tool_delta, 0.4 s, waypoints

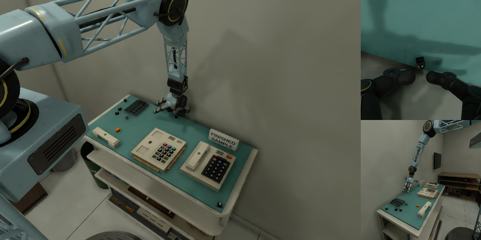R 1 843 986, -1 96 27, -98 -6 17, 17, tips 0 -21 158, 30 124 157, 0 19 160, -30 124 157. Base. Camera 896, 2 68 74, 100 -3 0

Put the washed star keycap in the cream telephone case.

R506501522499499496501t500501500i500500500m500500500r500500500 B500500500
